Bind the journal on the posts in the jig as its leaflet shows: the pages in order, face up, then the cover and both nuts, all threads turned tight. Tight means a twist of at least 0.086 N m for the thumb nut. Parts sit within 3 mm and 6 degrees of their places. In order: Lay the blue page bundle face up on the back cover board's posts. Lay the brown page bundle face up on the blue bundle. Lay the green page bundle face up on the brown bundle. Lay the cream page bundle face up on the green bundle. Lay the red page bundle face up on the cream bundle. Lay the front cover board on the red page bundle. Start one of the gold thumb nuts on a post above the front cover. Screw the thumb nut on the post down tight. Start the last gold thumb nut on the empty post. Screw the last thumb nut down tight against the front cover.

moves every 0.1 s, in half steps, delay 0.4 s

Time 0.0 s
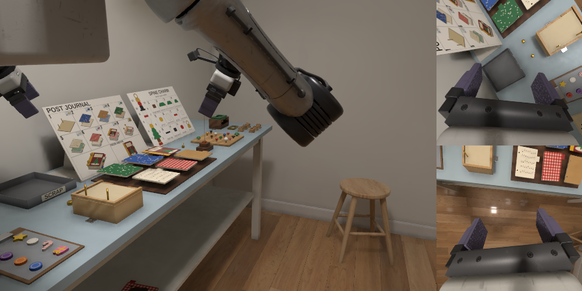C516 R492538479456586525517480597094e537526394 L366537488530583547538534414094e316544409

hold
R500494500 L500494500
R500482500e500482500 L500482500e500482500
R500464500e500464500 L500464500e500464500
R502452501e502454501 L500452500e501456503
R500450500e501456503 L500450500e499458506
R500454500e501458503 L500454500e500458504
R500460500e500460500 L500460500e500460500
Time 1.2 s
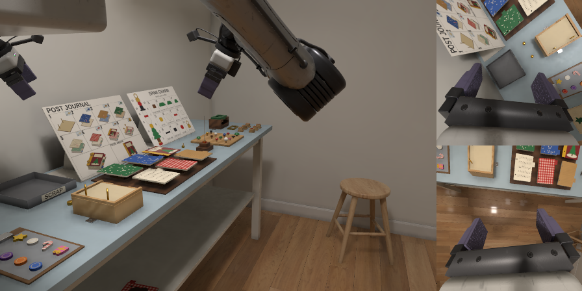C516 R492524479455586525517480597094e537515395 L366523488530583547538534414094e316533410

hold
hold
hold
B500500499
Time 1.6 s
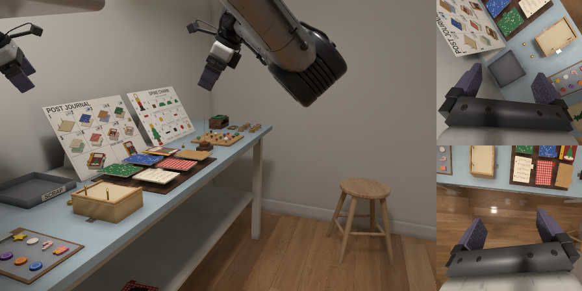C516 R492520479456586525517480597094e537508394 L366520488530583546538534414094e316526408

B501500495
B503500489
B506500483
B508500477
B510501470
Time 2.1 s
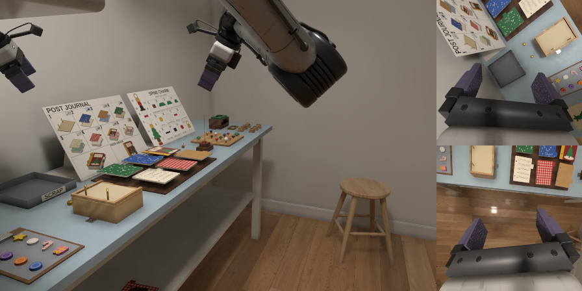C516 R492520479456586525517480597094e537509394 L366520488530583547538534414094e316527409

B512501464
B514501458
B517502453
B519503448
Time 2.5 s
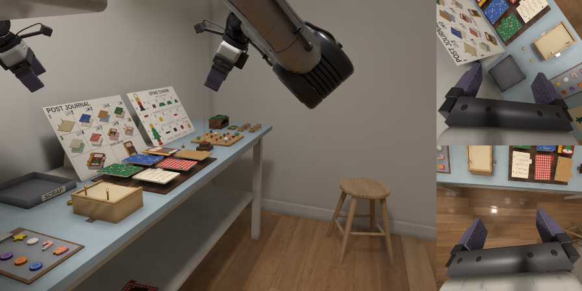C516 R498520477457586527521480596094e539508390 L372520493532583545534534412094e319527416

B521504442
B523505438
B526507434
B528509430
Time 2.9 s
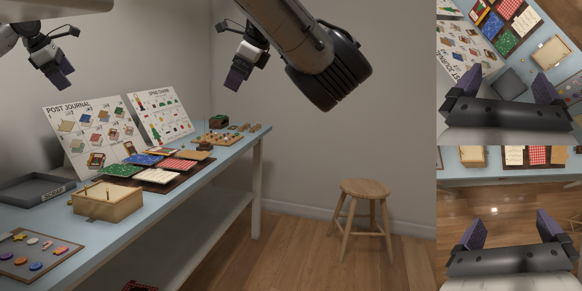C516 R515520471461586533535480592094e543509378 L393520505538583540521534408094e331527439

B529511426
B530514424
B531517421
B531519419
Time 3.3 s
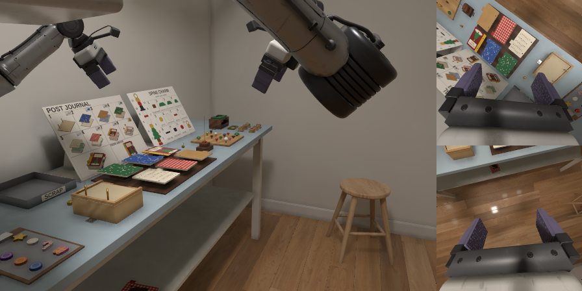C516 R532520463467586539550480585094e545508368 L417520516544583533505534406094e343527459

B531521418
B530523416
B529526415
B527528415
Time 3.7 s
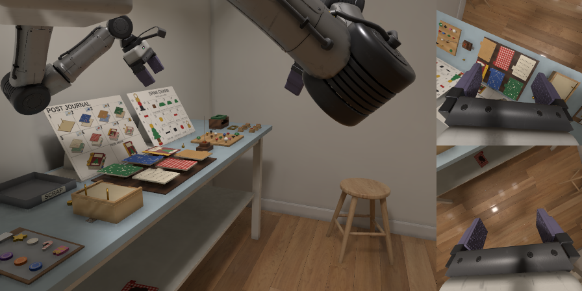C516 R552520449477586546568480571094e542509354 L453520528551583522483534408094e367527489

B525530416
B523531417
B521531419
B518531420
